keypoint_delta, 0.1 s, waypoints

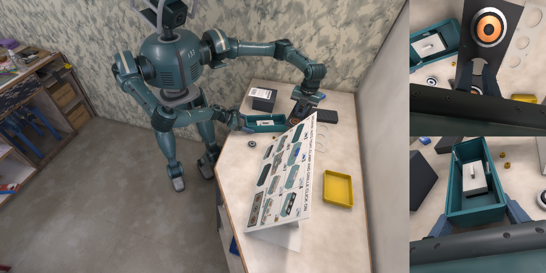R 188 813 802, 89 46 0, 0 0 -100, 80. L 390 694 749, -2 100 0, 84 1 -54, 18. Base. Camera 830, -4 74 67, 100 6 0

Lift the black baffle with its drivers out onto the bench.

R500500500501500489501500509 L511532498507500497498501500 B500500500
